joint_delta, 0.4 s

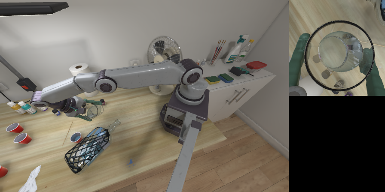R joints -37 87 21 163 -101 51, 427 241 113, -20 -51 -84, 16 82 -54, 87. Camera 38 388 548, 32 -62 -71, -89 -46 0

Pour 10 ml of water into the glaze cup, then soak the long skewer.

R490450587499607698468
